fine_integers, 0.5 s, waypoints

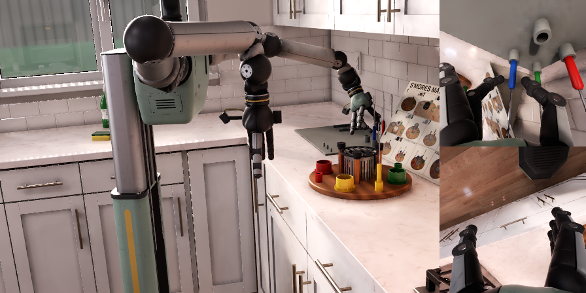R 338 -357 193, 0 0 -100, 0 100 0, 126, tips 0 -75 145, 23 74 147, 0 74 147, -23 74 147. L 711 445 81, 38 -41 -83, 70 71 -3, 29, tips 0 24 145, 23 -99 132, 0 -22 146, -23 -103 129. Base. Camera 455 -1612 573, -16 95 -26, 99 15 -7
33814,-35743,19274,-17,-31392,17,12610,0,-7534,14508,2303,7368,14672,0,7367,14672,-2303,7367,14673,71119,44474,8142,9686,23974,-3384,2865,0,2396,14455,2303,-9912,13228,0,-2238,14644,-2303,-10254,12888,0,0,0

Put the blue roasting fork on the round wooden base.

33816,-35723,19281,-17,-31385,16,12610,0,-7528,14510,2303,7360,14675,0,7360,14675,-2303,7360,14675,71108,44344,8132,9683,23978,-3391,1481,0,1630,14454,2303,-10212,12941,0,-1368,14643,-2303,-10189,12949,3,-4,-3
